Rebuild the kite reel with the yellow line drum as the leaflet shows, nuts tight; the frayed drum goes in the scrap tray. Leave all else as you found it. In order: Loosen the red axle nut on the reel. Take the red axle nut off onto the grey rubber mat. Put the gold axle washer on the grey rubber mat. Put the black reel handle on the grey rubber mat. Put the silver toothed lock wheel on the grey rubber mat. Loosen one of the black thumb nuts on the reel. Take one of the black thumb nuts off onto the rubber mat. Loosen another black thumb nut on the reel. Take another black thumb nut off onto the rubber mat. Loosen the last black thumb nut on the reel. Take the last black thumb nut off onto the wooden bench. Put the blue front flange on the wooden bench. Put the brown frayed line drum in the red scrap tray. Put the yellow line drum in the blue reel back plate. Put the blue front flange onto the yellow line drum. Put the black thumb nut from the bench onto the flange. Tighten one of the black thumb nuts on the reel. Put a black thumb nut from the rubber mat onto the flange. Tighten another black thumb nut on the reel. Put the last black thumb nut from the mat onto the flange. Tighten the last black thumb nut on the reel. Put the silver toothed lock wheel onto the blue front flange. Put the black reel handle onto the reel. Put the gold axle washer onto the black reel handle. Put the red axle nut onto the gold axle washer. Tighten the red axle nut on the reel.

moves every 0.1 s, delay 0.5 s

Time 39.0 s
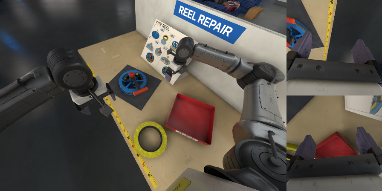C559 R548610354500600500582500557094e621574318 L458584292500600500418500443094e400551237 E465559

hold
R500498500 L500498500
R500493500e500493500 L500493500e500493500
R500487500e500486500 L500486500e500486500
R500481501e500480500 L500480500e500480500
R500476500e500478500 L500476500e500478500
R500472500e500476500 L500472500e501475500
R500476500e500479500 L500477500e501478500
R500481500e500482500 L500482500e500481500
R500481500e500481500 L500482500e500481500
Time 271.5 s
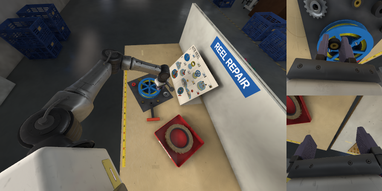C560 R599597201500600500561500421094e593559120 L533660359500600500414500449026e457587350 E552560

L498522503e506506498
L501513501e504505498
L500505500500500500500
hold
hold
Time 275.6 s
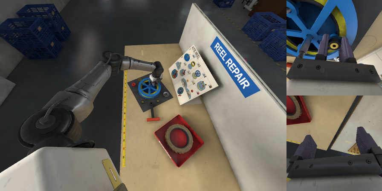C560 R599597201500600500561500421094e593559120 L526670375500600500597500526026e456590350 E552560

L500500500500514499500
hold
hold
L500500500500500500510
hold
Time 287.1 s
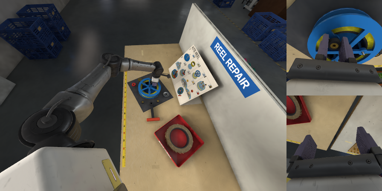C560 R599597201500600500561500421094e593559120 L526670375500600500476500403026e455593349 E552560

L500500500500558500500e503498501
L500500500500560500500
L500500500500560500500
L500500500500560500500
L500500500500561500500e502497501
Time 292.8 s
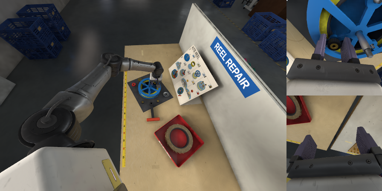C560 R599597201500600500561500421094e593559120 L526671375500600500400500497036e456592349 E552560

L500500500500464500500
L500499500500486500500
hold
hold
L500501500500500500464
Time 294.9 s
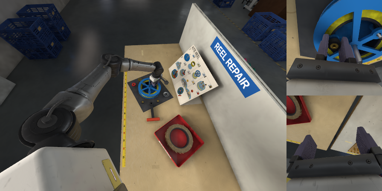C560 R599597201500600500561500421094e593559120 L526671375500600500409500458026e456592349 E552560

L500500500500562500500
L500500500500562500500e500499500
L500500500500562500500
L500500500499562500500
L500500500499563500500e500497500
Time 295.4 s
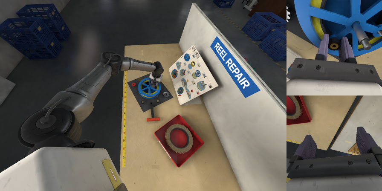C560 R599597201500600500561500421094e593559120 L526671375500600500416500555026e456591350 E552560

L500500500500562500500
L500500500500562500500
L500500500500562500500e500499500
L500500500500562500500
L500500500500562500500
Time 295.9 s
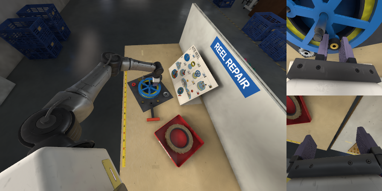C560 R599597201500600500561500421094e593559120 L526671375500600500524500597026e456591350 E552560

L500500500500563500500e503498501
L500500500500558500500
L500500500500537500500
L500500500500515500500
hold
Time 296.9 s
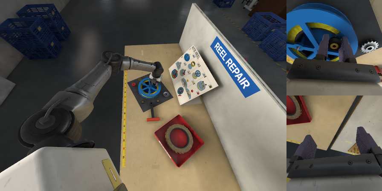C560 R599597201500600500561500421094e593559120 L526671375500600500589500455026e456590350 E552560

L500500500500495500500
L500500500500475500500
L500500500500453500500
L500500500500441500500e501499500
L500499500500438500500
L500499501500437500500
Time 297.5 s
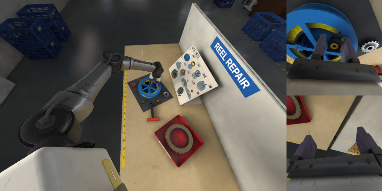C560 R599597201500600500561500421094e593559120 L526671375500600500589500455036e456590350 E552560

L500500500500437500500e500501500
L500500500500438501500
L500500500500439500500
L500500500500438500500e500500500
L500500500500438500500
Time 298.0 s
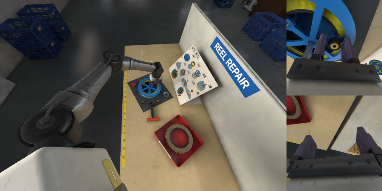C560 R599597201500600500561500421094e593559120 L526671375500600500591500542036e456591350 E552560

L501500500500438500500
L500500500500438500500e499501500
L500500499500438500500
L500500500500438500500
L500500500500438500500e500501500
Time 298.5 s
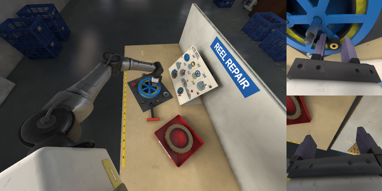C560 R599597201500600500561500421094e593559120 L526671375500600500512500599036e456591350 E552560

L499500500500438500500
L500500500500438500500
L499501500500438500500e500501500
L500500500500438500500
L501499500500438500500
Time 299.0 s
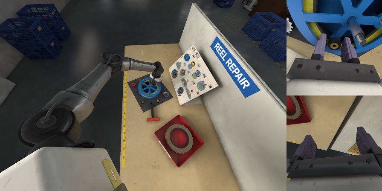C560 R599597201500600500561500421094e593559120 L526671375500600500416500554036e456592349 E552560

L500500500500438500500e500501500
L500500500500442500500
L500500500500462500500
hold
hold
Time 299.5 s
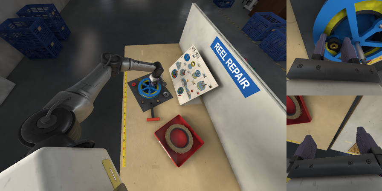C560 R599597201500600500561500421094e593559120 L526671375500600500415500448036e456592349 E552560

hold
L500500500500500500464
hold
hold
hold
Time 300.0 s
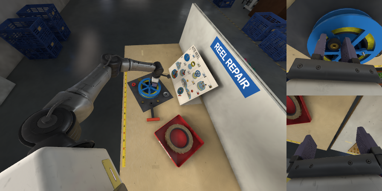C560 R599597201500600500561500421094e593559120 L526671375500600500476500403036e455593349 E552560

hold
hold
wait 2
L500500500500513500500
L500500500500536500500
L500500500500552500500e502496501
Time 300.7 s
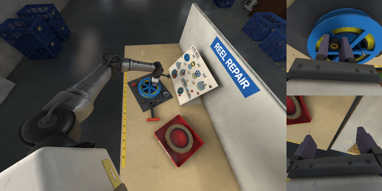C560 R599597201500600500561500421094e593559120 L526671375500600500476500403025e455593349 E552560

L500500500500558500500
L500500500500559500500
L500500500500559500500
L500500500500560500500e500499500
L500500500500560500500
L500500500500559500500e502497501
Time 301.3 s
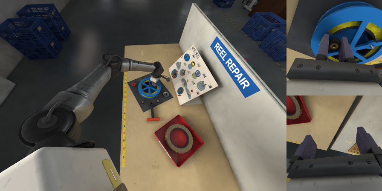C560 R599597201500600500561500421094e593559120 L526671375500600500430500429025e456592349 E552560

L500500500500559500500
L500500500499559500500
L500500500499559500500
L500500500499560500500e501498500
L500500500499560500500
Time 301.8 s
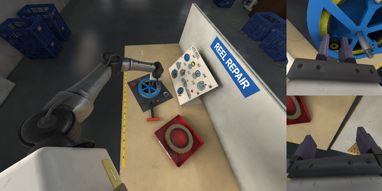C560 R599597201500600500561500421094e593559120 L526671375500600500404500527025e456592349 E552560

L500500500499559500500
L500500500499559500500e500498500
L500500500499559500500
L500500500499559500500
L500500500499559500500e501498500
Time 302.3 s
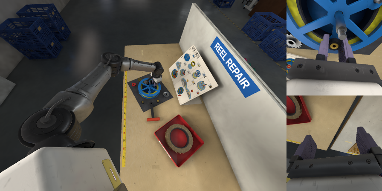C560 R599597201500600500561500421094e593559120 L526671375500600500467500595025e456592349 E552560

L500500500499559500500
L500500500500556500500
L500501500500550500500
L500501500500543500500e503499501
L500502500500537500500
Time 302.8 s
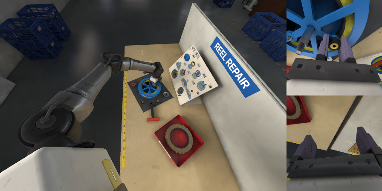C560 R599597201500600500561500421094e593559120 L526671375500600500567500574025e456591350 E552560

L500502500500531500500
L500502500500526500500
L500502500500522500500
L500502500500519500500
L500502500500513500500
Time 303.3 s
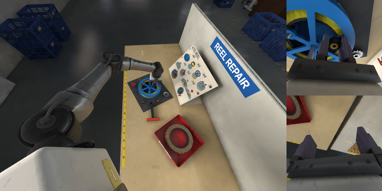C560 R599597201500600500561500421094e593559120 L526671375500600500599500490025e456591350 E552560

L500502500500507500500
hold
hold
L500500500500500500500
hold
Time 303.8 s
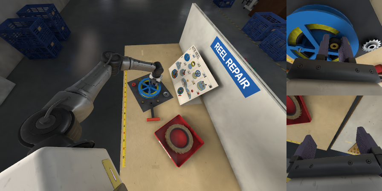C560 R599597201500600500561500421094e593559120 L526671375500600500584500446025e456590350 E552560

hold
hold
L500500500500500500517
hold
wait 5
L500493500500501500500
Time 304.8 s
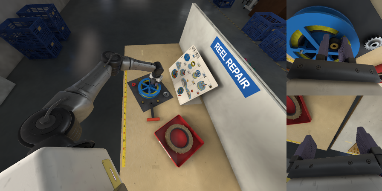C560 R599597201500600500561500421094e593559120 L526671375500600500583500444025e456590350 E552560

L500484500
L500471501
L500462499500499500500
L503465485500488500500
L505478468500475500500
L506497455499466501500e498496501
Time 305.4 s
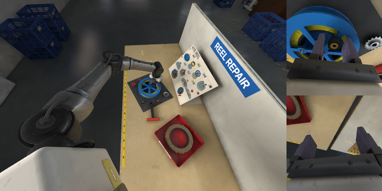C560 R599597200500600500561500421094e593559120 L526669375500600500582500443042e455589350 E552560

L507511451499463500500e503504499
L508522452500463500500e508510497
L507526454500463500500
L506529457499466500500
L505530461499470500500
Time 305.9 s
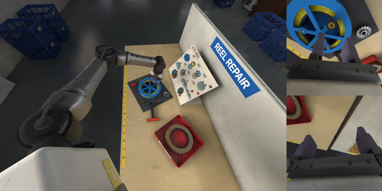C560 R603598200500600500561500421094e596561119 L530656368500600500591500458042e454585351 E552560

L503528473500479500500
L502524486500489500500
L501515496500496500500
L500506500
hold
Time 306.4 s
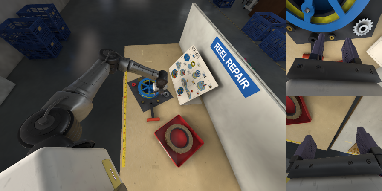C560 R599597201500600500561500421094e593559120 L531667343500600500596500527042e456591350 E552560

hold
L500507500
L500515500
L499518500
L499516500
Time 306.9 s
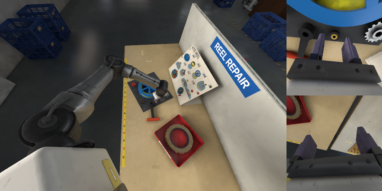C560 R599597201500600500561500421094e593559120 L532675338500600500591500541042e458595348 E552560

L499510500
hold
hold
hold
hold
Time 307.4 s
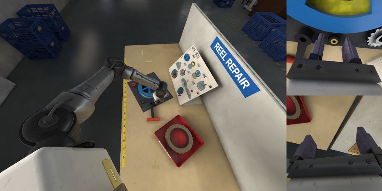C560 R599597200500600500561500421094e593559120 L531681338500600500591500541042e459598347 E552560

L500500500500500500460
L501500500500500500460
L500500500500500500460
L500500500500500500463
hold
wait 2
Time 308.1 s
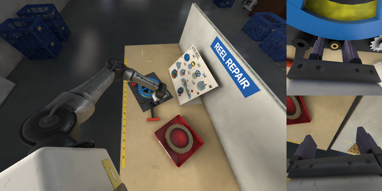C560 R599597201500600500561500421094e593559120 L531682338500600500591500541042e459599347 E552560

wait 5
L500488500
L500475501500497500500e496485506
L498467504500484500500e492481508
L495468506500469501500
L493475507499458501500
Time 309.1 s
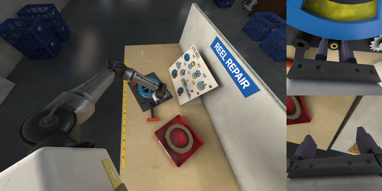C560 R599597201500600500561500421094e593559120 L531682338500600500591500541026e459599347 E552560

L492483507499453500500
L492490507500451500500
L492492508500451500500e489497502
L492493508500451500500
L492493509500451500500
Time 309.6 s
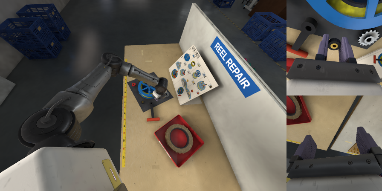C560 R599597201500600500561500421094e593559120 L530669339500600500575500566026e456592349 E552560

L492493508500450501500
L492493508500450501500
L492493508500451500500e490498501
L492493508500451500500e490497501
L492492508500450500500e490497501
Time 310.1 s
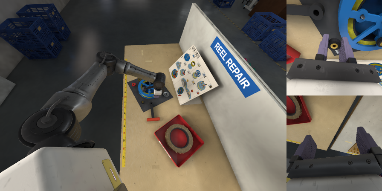C560 R599597201500600500561500421094e593559120 L526664343500600500496500600026e449591351 E552560

L492493508500450500500
L492493508500451500500
L492493508500451500500
L492493509500450501500
L492494509500450501500e493496501
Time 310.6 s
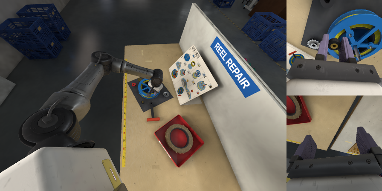C560 R599597201500600500561500421094e593559120 L521660348500600500415500552026e443591351 E552560

L492496508500451500500
L492499508501452500500
L493508506500458500500
L495517504500468500500
L497523503500482500500
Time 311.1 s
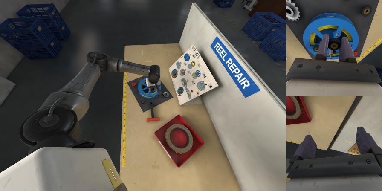C560 R599597201500600500561500421094e593559120 L517656352500600499403500474026e438591351 E552560

L499523501
L500514500
L500505500
hold
hold
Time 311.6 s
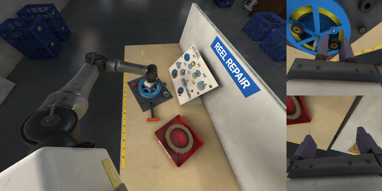C560 R599597201500600500561500421094e593559120 L514661356500600500446500416026e435593350 E552560

L500500500
L500502500500499500500
L500505500
L500506500
L500506500
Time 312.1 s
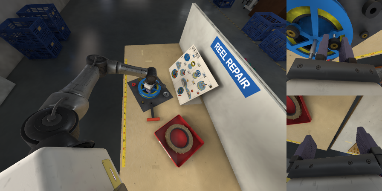C560 R599597201500600500561500421094e593559120 L514665356500600500446500416026e436595350 E552560

L500506500
L500506500
L500506500
L500504500
hold
hold
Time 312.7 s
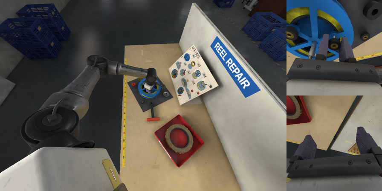C560 R599597201500600500561500421094e593559120 L514667356500600500447500415026e436596349 E552560

L500500500500525500500e501496501
L500500500500549500500
L500500500500560500500
L500500500500560500500e503494502
L500500500500561500500
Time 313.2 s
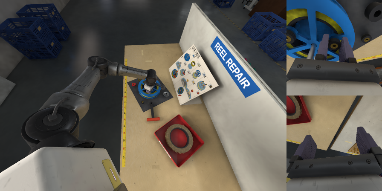C560 R599597201500600500561500421094e593559120 L514669356500600500447500415026e437597349 E552560

L500500500500561500500
L500500500500561500500
L500500500500561500500e503494502
L500500500500561500500
L500500500500561500500
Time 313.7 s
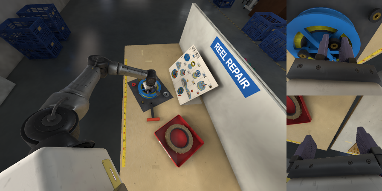C560 R599597201500600500561500421094e593559120 L514670356500600500401500487026e438594350 E552560

L500500500500561500500
L500500500500561500500e503493502
L500500500500560500500
L500500500500561500500
L500500500500561500500
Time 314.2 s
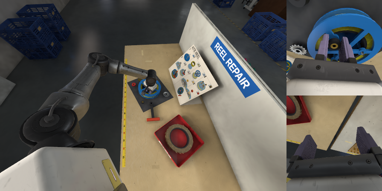C560 R599597201500600500561500421094e593559120 L514670356500600500443500582026e438592351 E552560

L500500500500561500500
L500500500500561500500e503496501
L500500500500561500500
L500500500500561501500
L500500500500561501500e503495501
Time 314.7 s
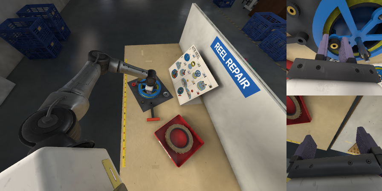C560 R599597201500600500561500421094e593559120 L514670356500600500538500593026e439590351 E552560

L500500500500561501500
L500500500500561501500
L500500500500561501500
L500500500500557501500e503495501
L500500500500536501500
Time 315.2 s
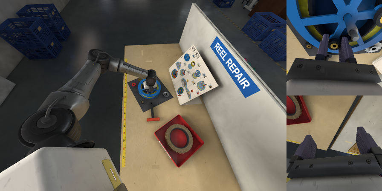C560 R599597201500600500561500421094e593559120 L514670356500600500600500509026e440589351 E552560

L500500500500514501500
hold
hold
L500500500500501500510
hold
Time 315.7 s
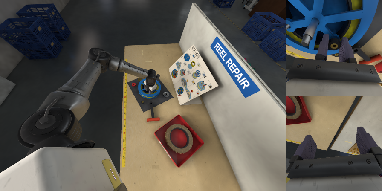C560 R599597201500600500561500421094e593559120 L514670356500600500549500413026e441586352 E552560

L500500500500500500500
hold
hold
hold
L500500500500496500500
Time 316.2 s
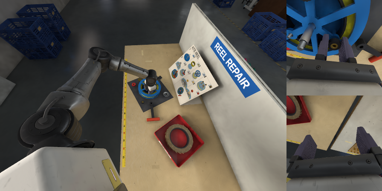C560 R599597201500600500561500421094e593559120 L514670356500600500543500410026e441586352 E552560

L500500500500475500500
L500500500500453500500
L500500500500441500500e500501500
L500500500500439500500
L501500500501439500500
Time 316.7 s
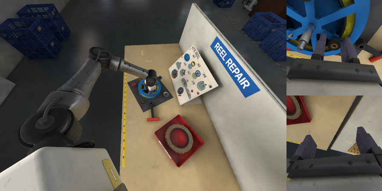C560 R599597201500600500561500421094e593559120 L514670356500600500544500410036e441586352 E552560

L500501500500439500500
L500500500500439500500
L499500500500438500500e499501500
L500500500500438500500
L500500500500439500500
